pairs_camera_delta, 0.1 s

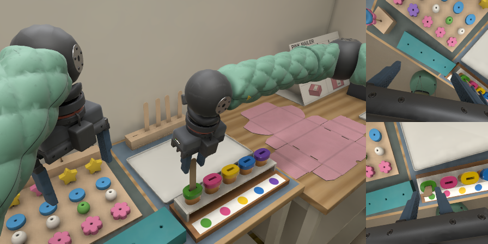R 24 100 639, -11 73 67, 82 -31 48, 35. L -179 92 471, 1 85 53, 53 -46 71, 110. Camera 601, -1 -84 -54

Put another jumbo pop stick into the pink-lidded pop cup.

R: position x=+1 y=-9 z=-6 | L: position x=+0 y=+0 z=+0 rotation rx=-0.1 ry=+0.0 rz=+0.0
